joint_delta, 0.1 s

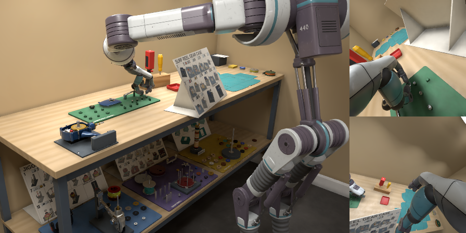R joints 119 21 -62 112 70 -114 81, 597 68 567, 0 0 -100, 100 0 0, 119, tips 21 -14 152, 30 130 154, 6 130 155. L joints 91 61 -94 81 -57 50 106, 703 368 26, 1 -1 -100, -25 97 -1, 2, tips 24 -42 133, 27 -73 136, 8 -56 78. Torso joints 500. Base. Camera -923 989 584, 83 -42 -37, -44 -90 3

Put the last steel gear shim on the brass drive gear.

R499500499499499501500500t500500500 L508504502506498508509498t501497498i501504498m500500500 B500500500
